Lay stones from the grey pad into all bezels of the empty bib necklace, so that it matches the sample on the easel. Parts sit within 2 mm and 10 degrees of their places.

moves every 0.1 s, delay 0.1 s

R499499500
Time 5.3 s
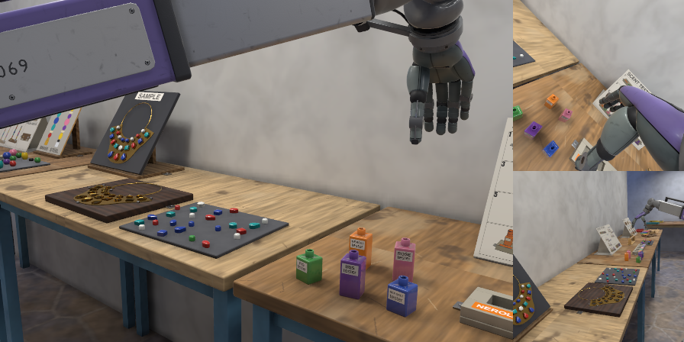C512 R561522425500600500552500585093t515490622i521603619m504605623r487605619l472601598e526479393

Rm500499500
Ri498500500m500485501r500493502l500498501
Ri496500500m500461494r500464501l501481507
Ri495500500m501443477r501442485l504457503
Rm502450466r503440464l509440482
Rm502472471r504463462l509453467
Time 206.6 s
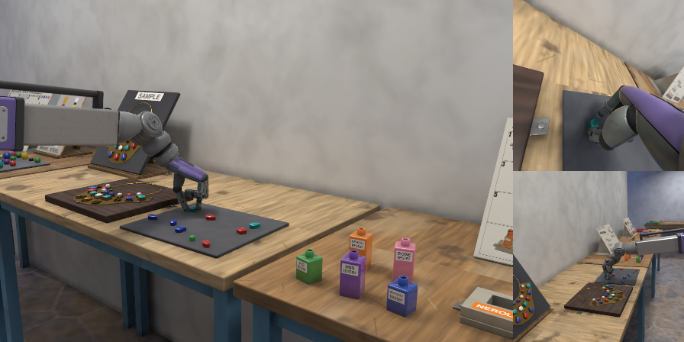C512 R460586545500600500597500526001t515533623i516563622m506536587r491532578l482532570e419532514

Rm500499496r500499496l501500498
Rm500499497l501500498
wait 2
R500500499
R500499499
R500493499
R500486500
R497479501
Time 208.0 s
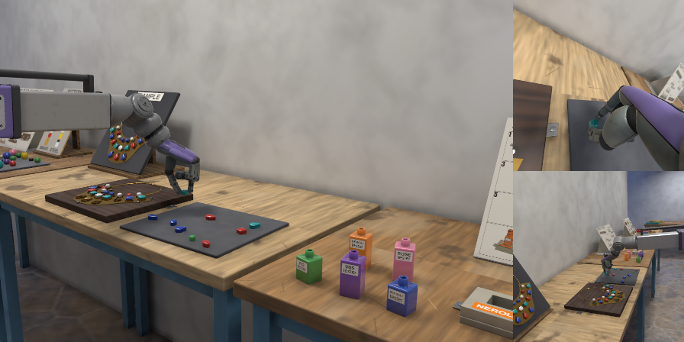C512 R452575549500600500597500523000t515534623i516564622m507535583r492531575l482532567e412523518

R449496531500509500500
R449496531500509500500
R450497531500509501500
R450498531500509501500
R449499532500509501500
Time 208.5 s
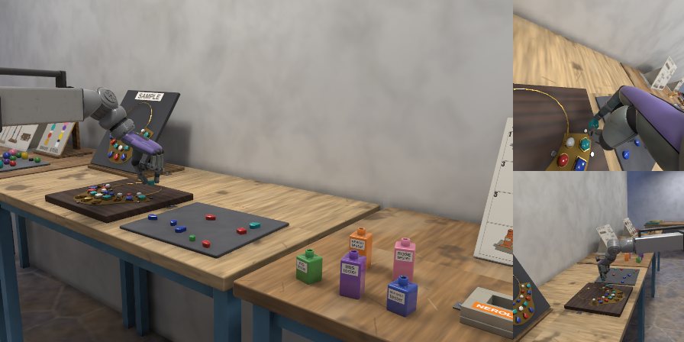C512 R427573565501600500600499508000t515534623i516564622m507535583r492531575l482532567e390522536

R449500532500509500500
R449501531500509500500
R451502530500509500500
R454502528500509501500
R459502526500509501500
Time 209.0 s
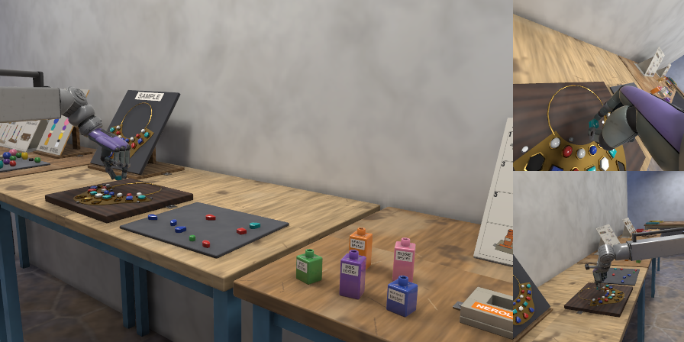C512 R404574580501600500600499493000t515534623i516564622m507535583r492531575l482532567e367522556

R467504520500509501500
R474507516500509501500
R484511509500507501500
R494512503500505500500
R499508499500503500500
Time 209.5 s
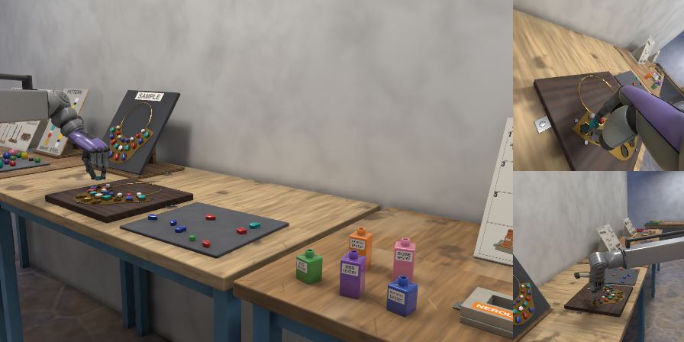C512 R385577592500600499597500476000t515534623i516564622m507535583r492531575l482532567e354525570

hold
hold
hold
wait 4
R501500499
R501502500
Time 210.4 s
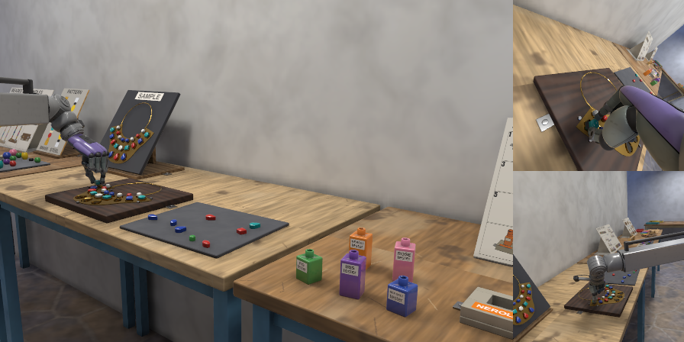C512 R385580592500600499596500474000t515534623i516564622m507535583r492531575l482532567e354527571

R501503501
R500503500
R500502499
R500502499501500500500
hold
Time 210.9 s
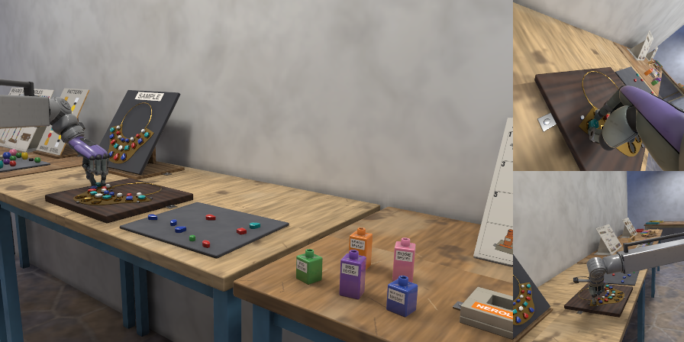C512 R385582593500600499596500474000t515534623i516564622m507535583r492531575l482532567e354529572

R500501499
hold
hold
hold
Rt501498500i500501500m500500499r500499498l501500499
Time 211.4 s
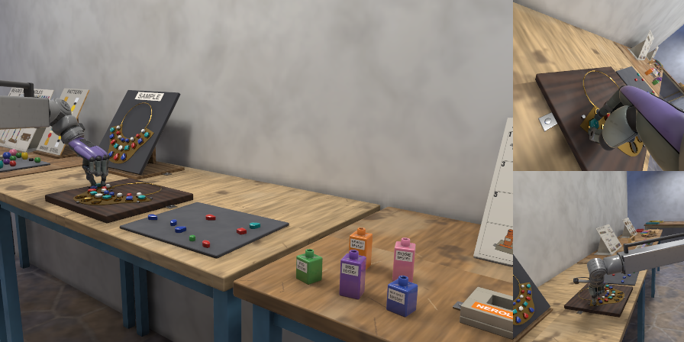C512 R385582593500600500596500474000t515534623i516564622m507535583r492531575l482532567e354530571

hold
hold
Rt500498500i500501500
Rt499498500r500500499
hold
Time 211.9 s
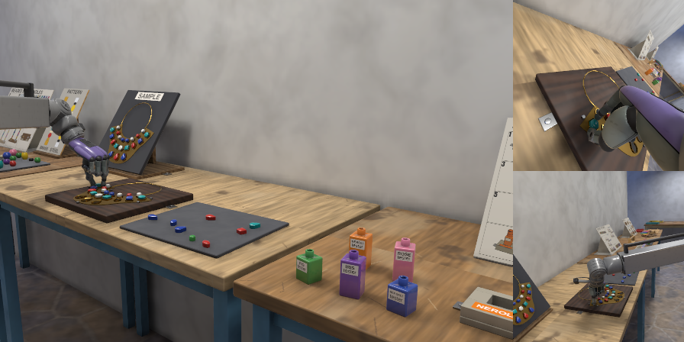C512 R385582593500600500596500474004t515531623i516565623m507535582r492530574l482532566e354530571

hold
Rt500501499i500501500
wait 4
R501493499
R502486498
R505481493
R510480486
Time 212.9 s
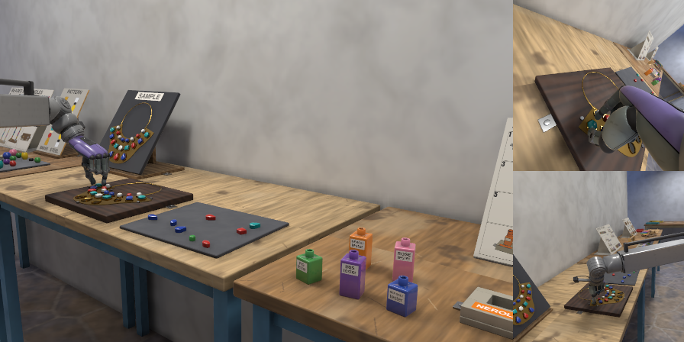C512 R385580593500600500596500474004t515531622i516566622m507535582r492530574l482532566e355528571

R519484476500502500500
R526489468500505500500
R532494461500508500500
R535496456500510500500
R537497454500511500500
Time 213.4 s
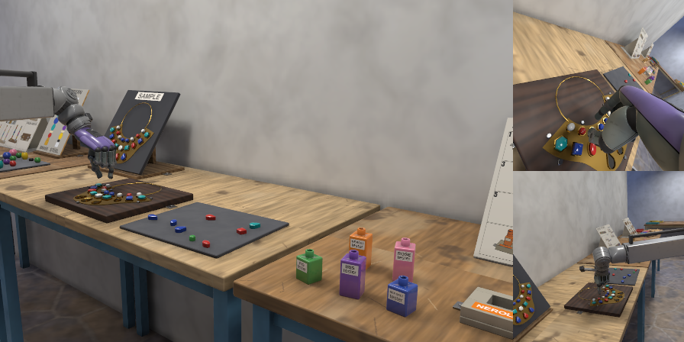C512 R395574580500600500595500468004t515531622i516566622m507535582r492530574l482532566e363522561

R537496454499512500500
R538496453499512500500
R537497454500511500500
R538498453500511500500
R538499453499512499500
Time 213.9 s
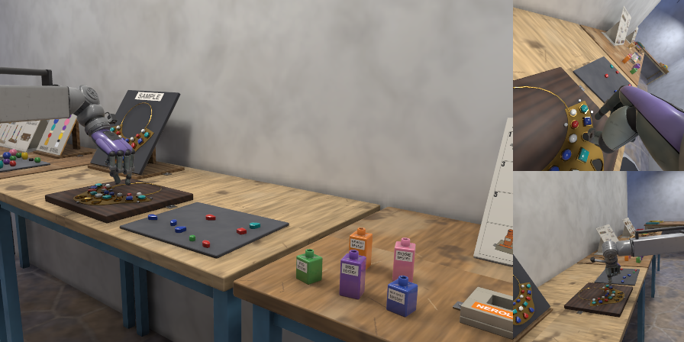C512 R414572557500600500586500450004t515531622i516566622m507535582r492530574l482532566e381521544

R538500453499512499500
R538500454500511500500
R537501454500511500500
R537501454499512500500
R537501454499512499500
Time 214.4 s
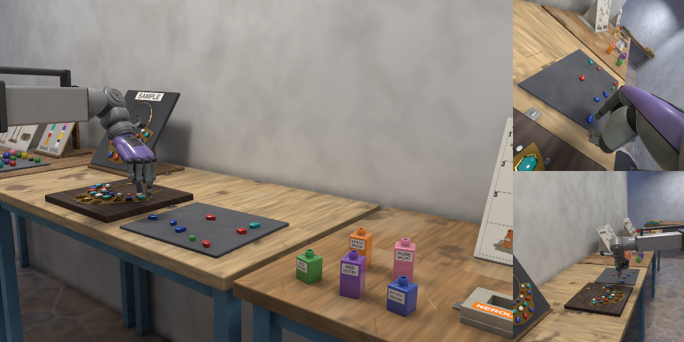C512 R433573534500600501575501434004t515531622i516566622m507535582r492530574l482532566e399521527

R537501455499511499500
R533501458500511500500
R530502462500511500500
R524506470500511500500
R518511478499511499500
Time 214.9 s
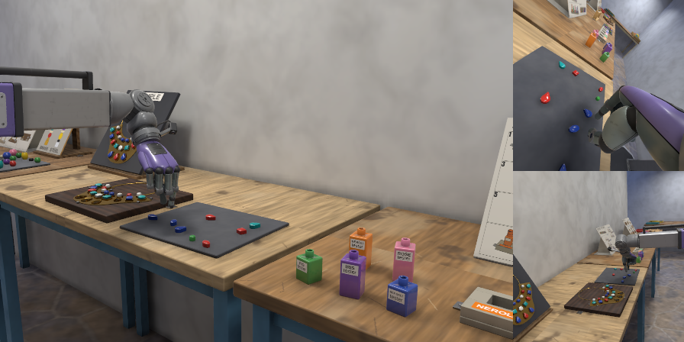C512 R451574512499600500560501420004t515531622i516566622m507535582r492530574l482532566e417522512

R510514488499510499500
R503513495499507500500
R500508499
R500503499500501500500
hold
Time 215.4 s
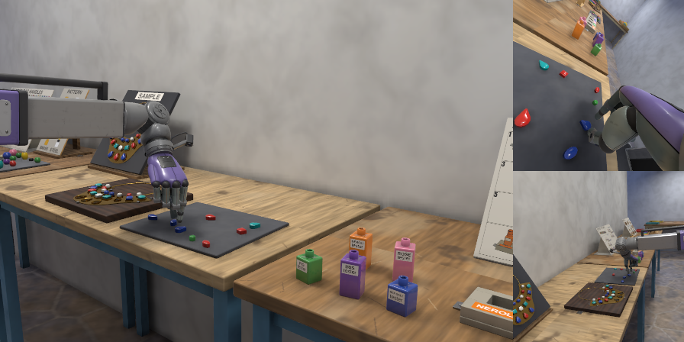C512 R456580506500600499548500412004t515531622i516566622m507535582r492530574l482532566e424527510

hold
hold
R499499500t500494500i500503500m500501503r499501503l500501502
hold
Rm500501503r500501503l500501502
R500499499m500501502l500500502
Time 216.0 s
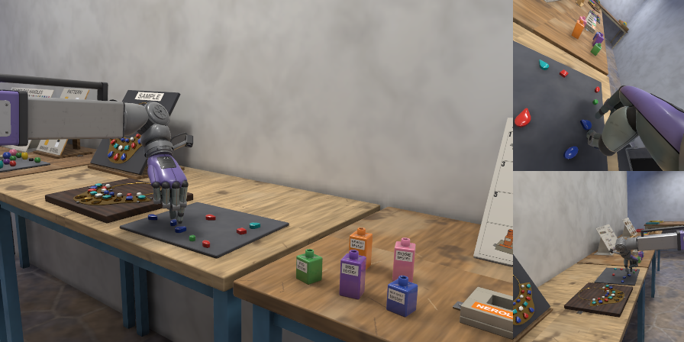C512 R456580506500600499548500412010t515527622i516568622m507536585r491531577l482532568e423528510

Rm500500502l500500502
Rl500500502
hold
hold
Rl500500501
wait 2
R502504500
R503508500
R503510500
R501510499
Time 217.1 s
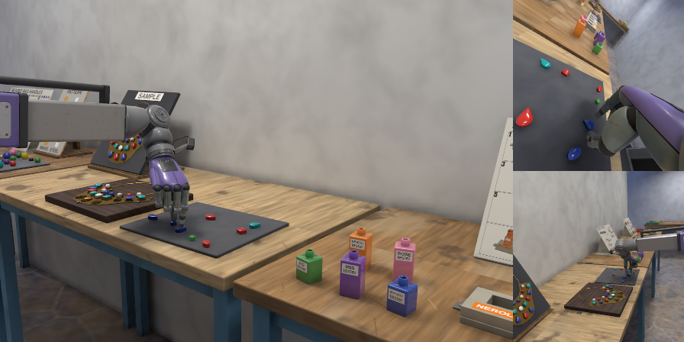C512 R457582506500600499548500412012t515526622i516569622m507536587r492531578l482532570e424529510

R501508499
R500506499
R500503499
hold
hold
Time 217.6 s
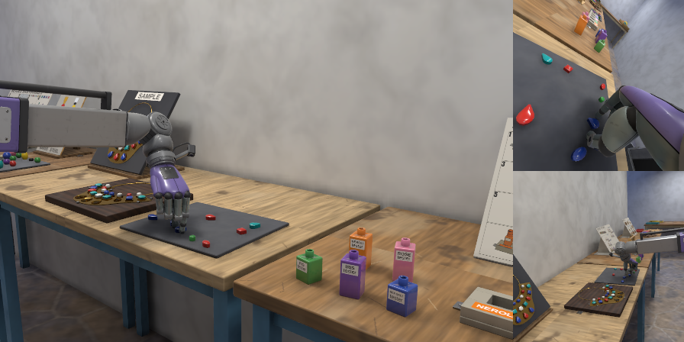C512 R457586506500600499548500412012t515526622i516569622m507536587r492531578l482532570e425533510

hold
Rt500503500i499501500
Rt500504500i499500500
Rt500504500
Rt500504500i500499500
Rt500504500
hold
Rt500503500i500499500
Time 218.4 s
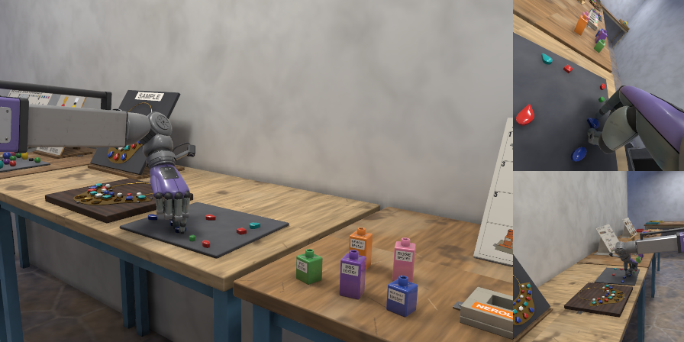C512 R457586506500600499548500412006t515531622i515568623m507536587r492531578l482532570e425533510

Rt500503500
Rt500503500
Rt500503500i500499500
Rt500503500
hold
Rt499499500i500498500
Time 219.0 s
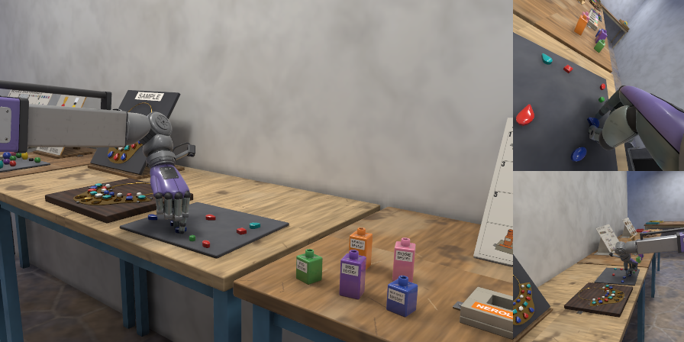C512 R457586506500600499548500412000t515536622i515568623m507536587r492531578l482532570e425533510

Rt500501499i501500500m500500499r500500499l501500500
Rm500499497r500499497l501500498
Rt500503499i500499500
Rm500499497r500499496l501500498
Rm500499498
Rl501500499
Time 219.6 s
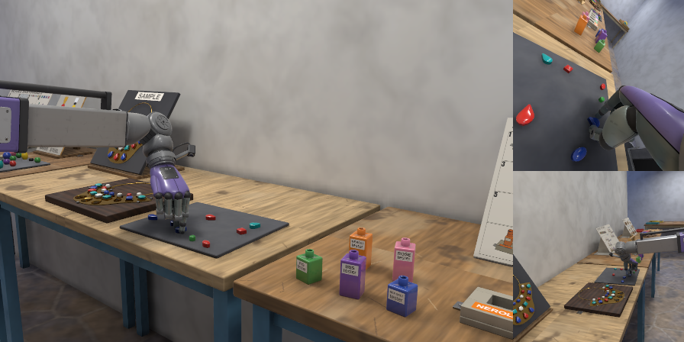C512 R457586506500600499548500412000t515537621i515568623m507535584r492531575l482532568e425533510

Ri500498500m500500499
R500499500t500502500
R500498500m500500499
R500493499
R499488499t500503500i500497500
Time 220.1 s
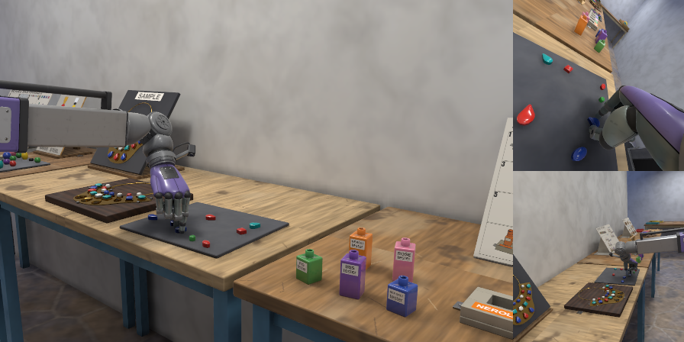C512 R457586507500600499548500412000t515537622i515567623m507535582r492530574l482532567e425532510

R498481500t500503499
R495477503
R487477509500498500500t500504499
R477480516500495500500
R467486523500493500500
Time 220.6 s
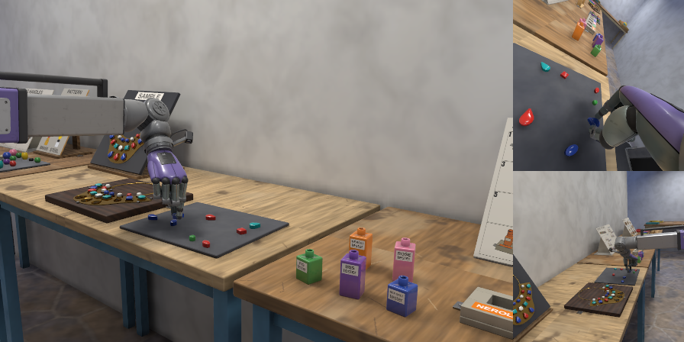C512 R455577508500600500549500413000t515537622i515567623m507535582r492530574l482532567e422525511

R461492527500491500500
R457495530500490500500
R456496531500490500500
R455497532501490501500
R455498532501490501500
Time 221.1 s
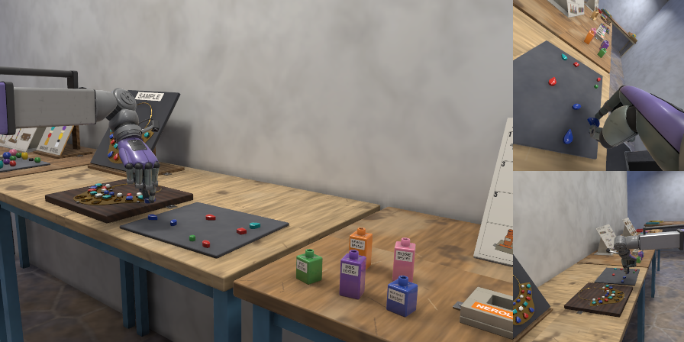C512 R435573522501600499561499421000t515538622i515567623m507535582r492530574l482532567e402522520

R456500531501490501500
R456501531500489500500
R457502530500489500500
R458502529500490501500
R462502527501490501500
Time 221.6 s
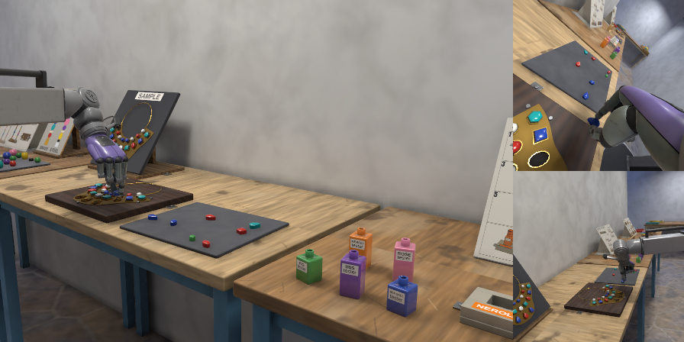C512 R412573539501600499575499434000t515538622i515567623m507535582r492530574l482532567e380522531

R466502524501490501500
R473505518501490500500
R480509513500490500500
R489512507500492501500
R496511502500494501500
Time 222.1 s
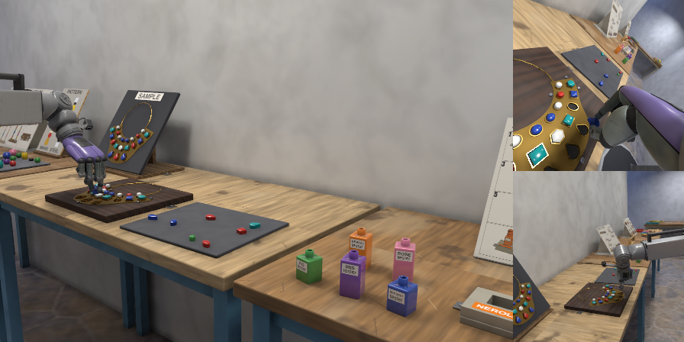C512 R396576551501600499585499448000t515538622i515567623m507535582r492530574l482532567e365524537

R500507499
R500502499501499500500
hold
hold
hold
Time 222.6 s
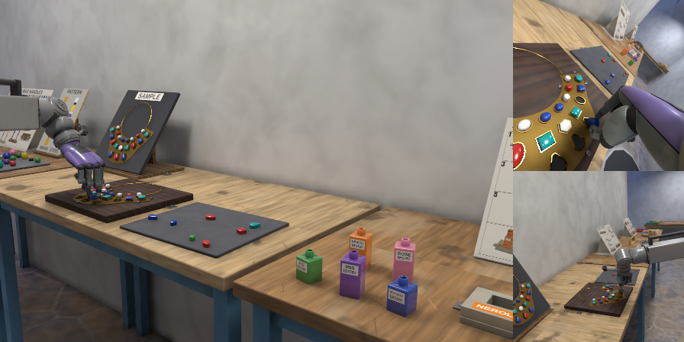C512 R395579551500600500588500453000t515538622i515567623m507535582r492530574l482532567e363527537

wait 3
R502500499500499500500
R503502500
R503503500500499500500
R502503499
R501503499
R501503499
